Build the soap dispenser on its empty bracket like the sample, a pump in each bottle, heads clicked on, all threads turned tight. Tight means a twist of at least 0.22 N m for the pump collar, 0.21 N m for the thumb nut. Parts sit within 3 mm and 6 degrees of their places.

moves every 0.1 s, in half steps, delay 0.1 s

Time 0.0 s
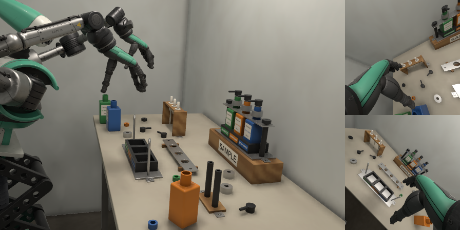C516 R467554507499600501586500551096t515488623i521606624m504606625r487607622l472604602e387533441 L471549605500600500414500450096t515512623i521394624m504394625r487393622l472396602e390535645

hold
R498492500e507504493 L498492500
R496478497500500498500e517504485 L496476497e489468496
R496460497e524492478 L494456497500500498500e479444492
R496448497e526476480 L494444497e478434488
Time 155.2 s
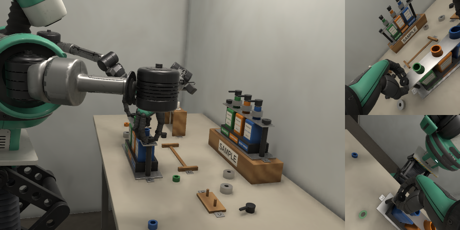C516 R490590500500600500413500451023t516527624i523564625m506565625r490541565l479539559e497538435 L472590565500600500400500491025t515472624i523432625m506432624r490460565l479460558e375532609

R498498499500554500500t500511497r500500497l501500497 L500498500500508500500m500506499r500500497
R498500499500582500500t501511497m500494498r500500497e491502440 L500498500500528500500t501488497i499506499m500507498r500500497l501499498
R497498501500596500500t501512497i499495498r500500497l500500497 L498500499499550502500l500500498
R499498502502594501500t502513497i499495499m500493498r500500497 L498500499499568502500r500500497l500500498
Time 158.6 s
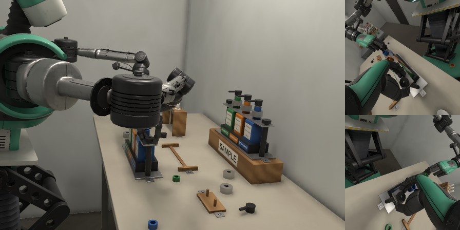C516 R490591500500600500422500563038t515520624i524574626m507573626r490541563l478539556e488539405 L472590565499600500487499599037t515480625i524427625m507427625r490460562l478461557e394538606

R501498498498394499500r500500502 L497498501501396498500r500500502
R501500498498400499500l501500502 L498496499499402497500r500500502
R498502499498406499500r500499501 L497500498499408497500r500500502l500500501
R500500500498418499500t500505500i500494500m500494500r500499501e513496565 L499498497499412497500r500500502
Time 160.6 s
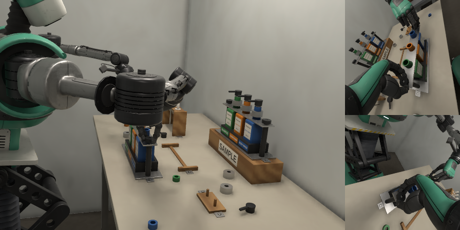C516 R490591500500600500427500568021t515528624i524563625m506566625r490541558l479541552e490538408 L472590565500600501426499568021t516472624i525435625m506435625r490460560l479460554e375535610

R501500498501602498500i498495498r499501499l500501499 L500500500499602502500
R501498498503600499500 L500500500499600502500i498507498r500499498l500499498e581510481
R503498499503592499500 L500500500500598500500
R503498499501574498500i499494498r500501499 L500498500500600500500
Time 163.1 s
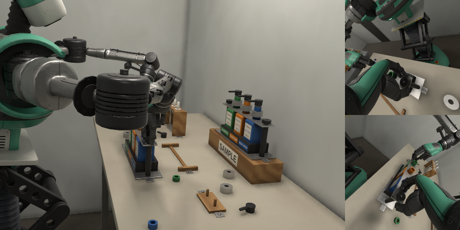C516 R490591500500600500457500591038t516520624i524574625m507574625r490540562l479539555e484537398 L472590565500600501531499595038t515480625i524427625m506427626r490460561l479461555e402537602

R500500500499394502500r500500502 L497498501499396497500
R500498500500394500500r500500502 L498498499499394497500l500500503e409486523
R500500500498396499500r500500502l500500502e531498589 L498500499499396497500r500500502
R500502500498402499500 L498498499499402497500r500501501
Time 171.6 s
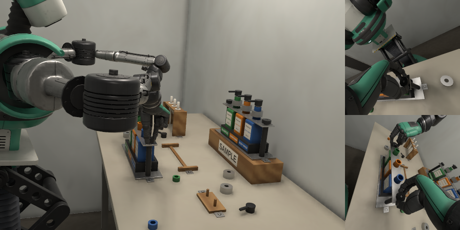C516 R490591500499600500523500597023t517528624i524565625m506566626r490543556l478542551e479537392 L472590565499600500583501556023t516474624i524436625m506435625r490457556l478458551e415538594

R499500497498482499500t499498500i500502499m500502499 L500498500501480498500t499501500i500498500m500497500
R501500498500462500500t500497500i499502500m500502500 L500500500500460500500t499502500i500497500m500497500e478498516
R500500500500438500500t499495500i499506500m500506499r500499504l501498502 L499500502500436500500t499506500i500493500m500493500r500502503l500501503
R499500502500420500500t499495500i500506500l500499503e522494528 L499500502501416498500t499505500r500502506
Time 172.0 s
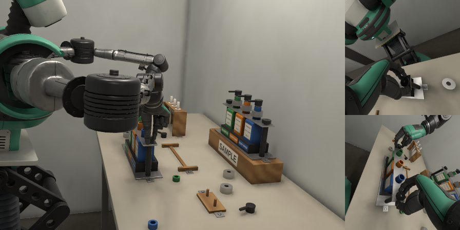C516 R490591500500600500509500600028t517525624i524568625m506569625r490543556l478542551e479537392 L472590565500600500573500568028t516476625i524433625m506433625r490457556l478458551e413536596

R497500501500408500500m501503500r500498507l501498506 L499500502501404498500t499503500r500500505l501502506
R499498502500400500500t499498500i501501500l500500504 L499500502500398500500r500500503l501501503
R499500502500398500500r500501503l500500502 L497500501498396499500r500500502
R499500502500398500500i500499500r500500502l500500502 L499500502499394497500r500500502l500500502
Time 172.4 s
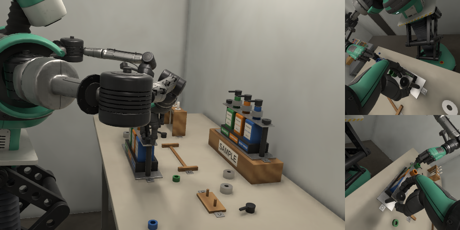C516 R490591500500600500447500585038t516521624i524574625m506573625r490541563l478540556e485537400 L472590565499600501515499599038t515480625i524427625m506427625r490459562l478460556e398537604

R500500500498400499500r500500502e539500584 L497500501501394498500r500500502e408488524
R500500500498402499500t500501500i500499500m500498500r500499503l501499503 L497498501501396498500r500500502
R501498498498420499500t500507500i500493500m500494500 L498498499499402497500r500500502l500500502
R499500497497444501500t500510500i500490500 L499498497499408497500e453480503
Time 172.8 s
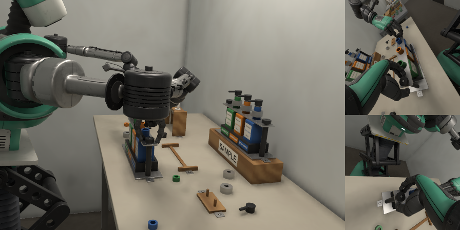C516 R490591500500600501404500528037t515520624i524573625m507573626r490541565l478540558e493538417 L472591566499600501442498582038t515480625i524427625m506427625r490459564l478460558e380535609

R501500498498466499500i500495500m500494500 L499498497498412499500r500501501
R500500500500484500500t499498500i500495500m500494500 L499498497500414500500r500501501l501501501
Rt500506498i499498499m500496498r500500499l500500499 L499498497501416498500t500496500i500502501m500503500e500502500
R500500500t501520493i498491497m499491496r500500497l500500498 L502498501501428498500t500494500i500507501m500509500
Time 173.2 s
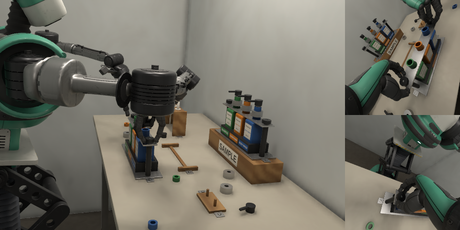C516 R490591500500600500400500499024t516526624i524565625m507566626r490541566l479539560e495538424 L471591565499600500404499530038t515480625i524427625m506427625r490460566l478461559e373532610

R500500500498504499500t502526491i498490496m499490495l501500497 L502498501501446498500t500494500i500510500m500505500
R500498500500520500500r500500497 L502498501500470500500t500495500i500507500m500505500
R499498502501540498500t502526491i499488496m500488495r500500497l501501497e491494466 L500500500500488500500t500495500i500502500m500500499
R497498501501566498500t502527490i499487496m500487495r500500497 Lt500499499i499502499m500501499
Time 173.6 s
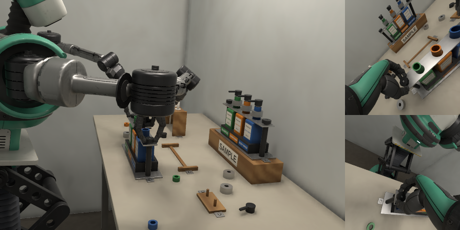C516 R490591500500600500400500505020t516529623i523563624m506565625r490541563l479539557e495538423 L472590565500600500400500490025t515474625i524435626m506432626r490460566l479461560e375533609

R499498502500586500500t502529489i498486495m499485494r500500497l500500498 L497500501500504500500t501488497i499508498m500506498r500500499l500499498
R500498500502598501500t502530489i498486496m499484494r500500497l500500498e466496419 L497500501500522500500t502477492i498514495m500513495r500500497l501500497
R500498500501600498500t503531488l500500498 L499498502500540500500t504468487i497519493m499517493l501500497
R500500500501600498500t503532487i497484495m499483493r500501497l500501498 L497498501499552502500t504466485i497520492m499518492r500500497l501500497
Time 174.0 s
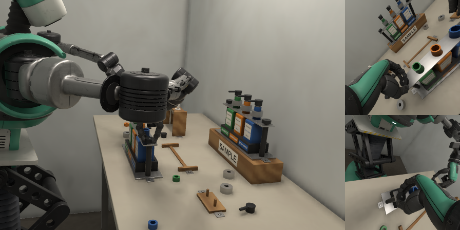C516 R490591500500600500425500566019t516530624i524563625m506566625r490541559l479540554e488537405 L472591565500600500400500499020t516470624i524436625m506434625r490460564l479461558e373533610

R500500500501600498500t503531487m499482492l500501498 L499498502500556500500t503467485r500500497
R502500501503598499500t502527489i497486495m499484493 L500498500500554500500t501468486l500500498
R503500499503592499500t502523492i498488496m500486495r499501499l500501499 L500498500500550500500t500470487i496518493m500516493r500500497l500500498
R503498499502576501500t501522493i498489496m499487495r499501499e481494478 L500498500500550500500t500472489i496517494m501515494l500499498
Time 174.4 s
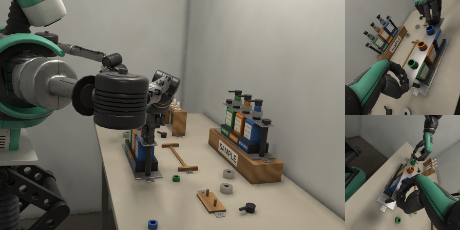C516 R490591500500600500479500598019t516530624i524563625m506565625r490541557l479541552e482537395 L472590565500600501406500533018t518469624i525437625m505435625r490460561l479461555e373534610

R503498499500558500500t501520493m499488495 L500498500499552502500t499475490i497516495m501514495r500499497l500499498
R503498499500534500500t501519494i498490497m499488495r500501499 L500498500499554502500t498476491i498515495m501512495l500499498
Rt501518494i499491497m500489496 L500498500498554499500t498479492i498514495m500511495r500499498l500499498
Rt502521493i499490497m500488495 L498500499500554500500t497481493i498512496m500510496r500499498
